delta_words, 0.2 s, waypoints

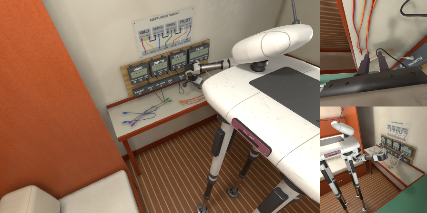R 207 796 1049, 34 88 33, -71 1 70, 25. Base. Camera 1705, -7 68 73, 99 11 0

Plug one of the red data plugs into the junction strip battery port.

R right 51 down 16 near 2 tipaway 1 cw 10 tipright 1 B500500500
